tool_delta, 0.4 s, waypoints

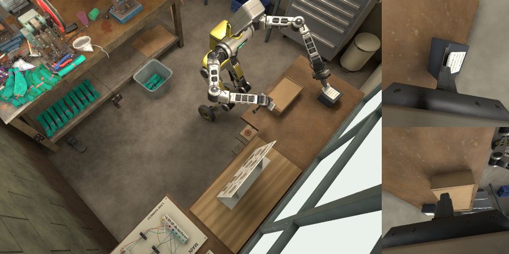R 461 1553 863, 48 84 26, -68 16 72, 0. L 879 1599 1042, 47 71 -53, 47 -71 -53, 0. Base. Camera 1697, -4 91 42, 100 5 0

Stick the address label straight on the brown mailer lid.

R500500500 L500513487500500500500 B500500500
